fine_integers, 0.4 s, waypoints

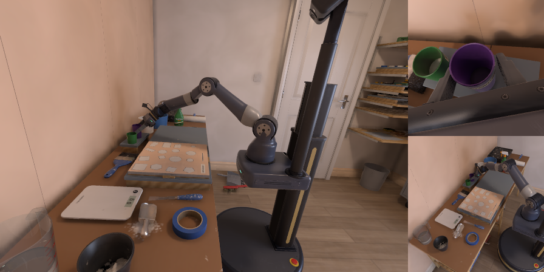R 780 -209 101, 72 31 -63, 40 -92 0, 65. Base. Camera 410 901 484, -4 -94 -34, -100 2 7
77959,-20907,10077,-26317,-5449,-12653,6506,0,0,0

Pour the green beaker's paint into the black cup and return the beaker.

74012,-22608,13424,-26328,-5468,-12641,6506,-3,-17,0
